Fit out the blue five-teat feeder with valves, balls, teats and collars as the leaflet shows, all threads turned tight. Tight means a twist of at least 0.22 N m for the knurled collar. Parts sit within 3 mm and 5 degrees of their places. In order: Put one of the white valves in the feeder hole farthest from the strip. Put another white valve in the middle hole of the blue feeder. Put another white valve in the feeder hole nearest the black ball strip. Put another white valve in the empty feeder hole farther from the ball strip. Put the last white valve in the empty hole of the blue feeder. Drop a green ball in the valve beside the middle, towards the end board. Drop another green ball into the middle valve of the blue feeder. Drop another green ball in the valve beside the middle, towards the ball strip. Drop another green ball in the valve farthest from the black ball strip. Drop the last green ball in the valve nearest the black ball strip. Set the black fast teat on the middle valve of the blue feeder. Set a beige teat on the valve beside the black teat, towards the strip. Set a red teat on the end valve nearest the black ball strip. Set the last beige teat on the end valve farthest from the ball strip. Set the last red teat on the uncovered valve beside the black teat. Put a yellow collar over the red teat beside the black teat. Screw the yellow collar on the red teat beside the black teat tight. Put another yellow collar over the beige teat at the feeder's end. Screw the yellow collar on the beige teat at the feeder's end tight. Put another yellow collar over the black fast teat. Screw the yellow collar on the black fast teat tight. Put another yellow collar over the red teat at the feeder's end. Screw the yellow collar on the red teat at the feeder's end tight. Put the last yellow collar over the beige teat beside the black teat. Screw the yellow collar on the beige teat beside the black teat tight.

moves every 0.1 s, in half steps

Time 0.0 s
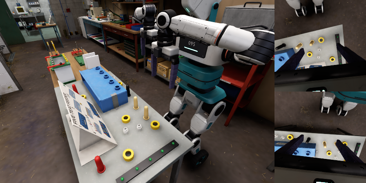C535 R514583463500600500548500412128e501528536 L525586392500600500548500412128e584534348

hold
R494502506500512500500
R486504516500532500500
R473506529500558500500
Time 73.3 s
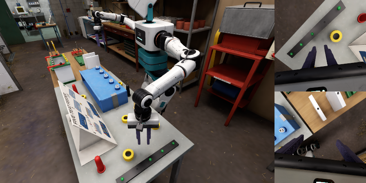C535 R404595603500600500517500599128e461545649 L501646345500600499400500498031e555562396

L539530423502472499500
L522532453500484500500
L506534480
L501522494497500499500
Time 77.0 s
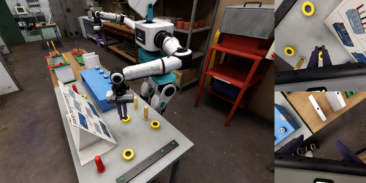C535 R404595603500600500517500599128e460545649 L472637385500600500400500503012e547560395

L436474607500510500500
L440476610501510502500
L442476613503512501500
L444476614502510499500
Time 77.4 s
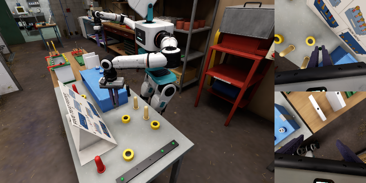C535 R404595603500600500517500599128e460545649 L459631409500600500401501511012e534558396

L447476614502510499500
L451474617501510502500e429482519
L457476618501510502500e426476526
L459476618500510500500e419484533
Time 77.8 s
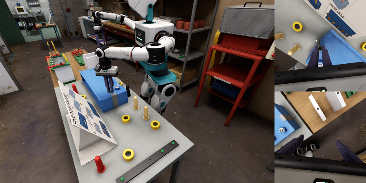C535 R404595603500600500517500599128e460545649 L448626435500600499402500518012e517554400

L460476620502510499500e417484541
L463478621503510501500
L466476621501510502500
L467474623501510502500
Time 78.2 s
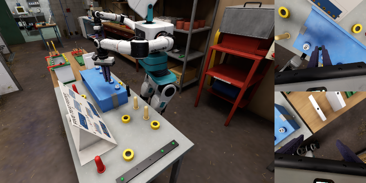C535 R404595603500600500517500599128e460545649 L440620462500600499403500525012e499551411

L467476623501510502500
L468478620502510499500
L468476620502510499500
L470480616501508502500
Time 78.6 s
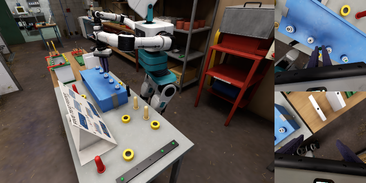C535 R404595603500600500517500599128e460545649 L433615488501600500405501532012e482548428

L474502600501508502500
L480526577501506502500
L489540543
L495538515
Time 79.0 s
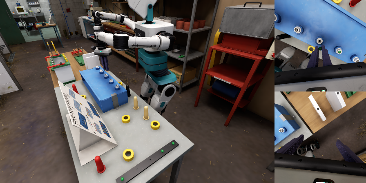C535 R404595603500600500517500599128e460545649 L430621502500600500406501535012e474550442

L500522500
L501508497
hold
hold
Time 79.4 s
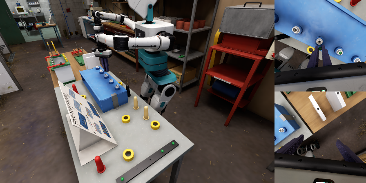C535 R404595603500600500517500599128e460545649 L430623502500600500407500536012e474551442

L494500487
L491504475
L492510477
L495514484
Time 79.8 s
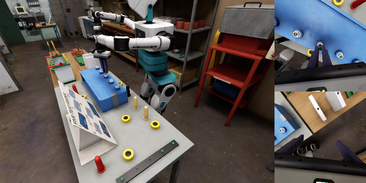C535 R404595603500600500517500599128e460545649 L428624498500600500407500535012e475552439

L497514492
L499514498
L500508500
hold
